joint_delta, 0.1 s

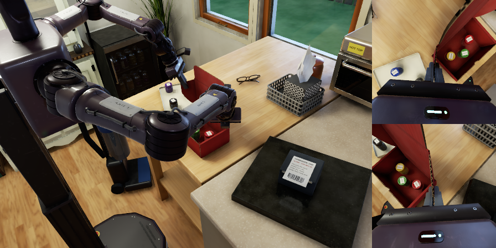R joints 74 66 -92 95 -41 5 -111, 572 -256 159, 39 43 -81, 75 -67 1, 2. L joints 97 26 -111 89 -50 -1 -74, 578 33 187, 27 -28 -92, -74 -67 -1, 2. Torso joints 921. Base. Camera 28 -921 887, 37 67 -64, 83 -55 -10

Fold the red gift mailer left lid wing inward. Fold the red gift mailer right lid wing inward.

R470528507571551404577498 L490499514540484419609498 B500500500
